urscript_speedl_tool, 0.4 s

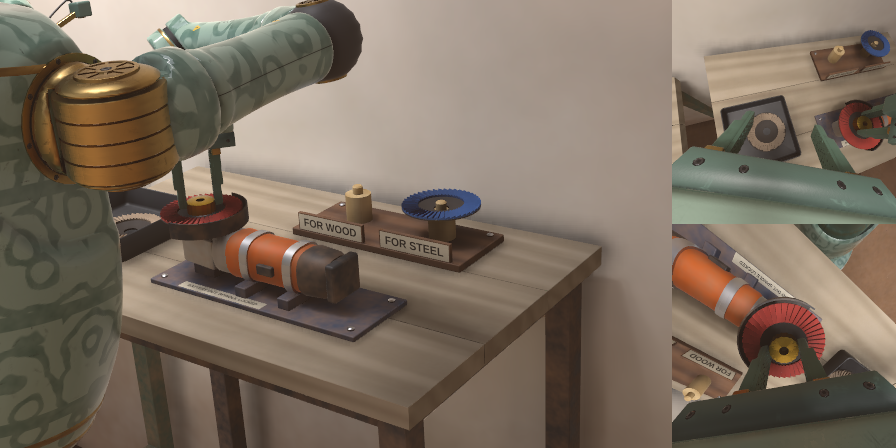R -228 524 1423, 0 100 0, -98 0 -21, 38. L -368 436 1575, 55 79 27, 44 0 -90, 80. Base. Camera 645, -3 38 93, 100 7 0

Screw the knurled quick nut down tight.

speedl(in_tool([0.000, 0.000, 0.001, 0.00, 0.00, 2.24]), a=5) # right
rq_move(255) # right
speedl(in_tool([0.000, 0.000, 0.000, 0.00, 0.00, 0.00]), a=5) # left
rq_move(70) # left
set_base([0.000, 0.000, 0.000])
